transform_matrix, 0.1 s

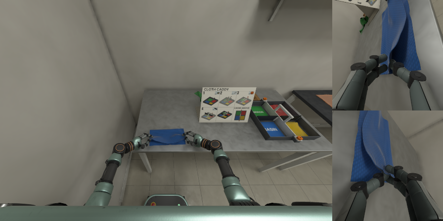R 534 -139 851, 59 67 -45, 61 0 79, 0, tips 0 -4 145, 12 3 147, -12 2 146. L 516 119 850, 59 -66 -46, -61 0 -79, 0, tips 0 9 147, 12 -9 149, -12 -7 148. Base. Head 0 49. Camera 131 0 1595, 66 0 -75, 0 -100 0
right matrix: -0.533 0.609 0.587 0.534 0.741 0.002 0.672 -0.139 0.408 0.793 -0.452 0.851; gripper: 0.000; thumb: 0.000 -0.004 0.145; index: 0.012 0.003 0.147; middle: -0.012 0.002 0.146
left matrix: -0.521 -0.612 0.594 0.516 -0.750 -0.003 -0.661 0.119 0.407 -0.791 -0.457 0.850; gripper: 0.000; thumb: 0.000 0.009 0.147; index: 0.012 -0.009 0.149; middle: -0.012 -0.007 0.148
base: 0.000 0.000 0.000
head: 0.000 0.849

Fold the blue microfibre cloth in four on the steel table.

right matrix: -0.558 0.557 0.615 0.514 0.741 0.002 0.671 -0.140 0.373 0.831 -0.414 0.837; thumb: 0.000 0.012 0.137; index: 0.012 -0.011 0.140; middle: -0.012 -0.010 0.141
left matrix: -0.551 -0.552 0.626 0.496 -0.750 -0.003 -0.662 0.119 0.367 -0.834 -0.412 0.837; thumb: 0.000 -0.012 0.136; index: 0.012 0.009 0.140; middle: -0.012 0.009 0.140
